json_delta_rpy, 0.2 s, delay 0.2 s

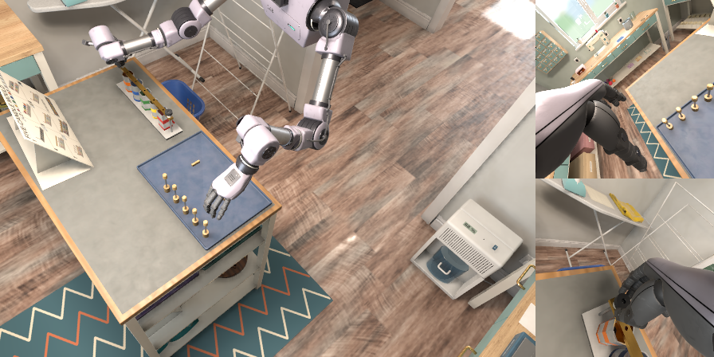R 540 -470 131, 0 0 -100, -73 -68 0, 23, tips 14 28 124, 22 66 125, 5 67 125, -12 43 55, -28 40 51. L 593 425 292, 0 0 -100, -100 0 0, 96, tips 15 12 123, 26 -105 124, 5 -106 125, -16 -106 122, -40 -102 103. Base. Camera 930 944 1292, -40 -42 -82, -80 59 9

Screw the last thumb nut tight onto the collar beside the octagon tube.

{"right": {"position": {"x": 0.0, "y": -0.2, "z": -0.3}, "rotation": {"roll": 0.1, "pitch": 0.3, "yaw": 5.9}, "grip": 0.29, "thumb": {"thumb_x": 0.4, "thumb_y": -1.1, "thumb_z": 0.4}, "middle": {"middle_x": 0.0, "middle_y": 1.4, "middle_z": 0.3}}}
